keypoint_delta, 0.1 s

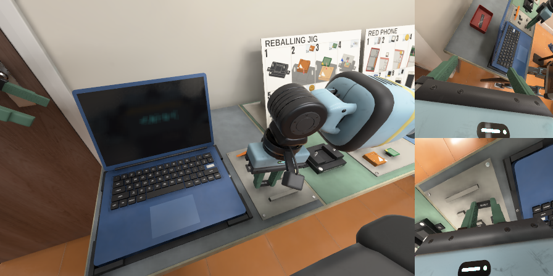R 143 362 222, 0 100 -2, -99 0 -14, 29. L -375 200 301, 67 71 22, 48 -18 -86, 110. Base. Head -19 44. Camera 388, 0 69 72, 100 0 0

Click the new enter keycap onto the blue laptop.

R498477501472499496528499505 L500500500 B500500500
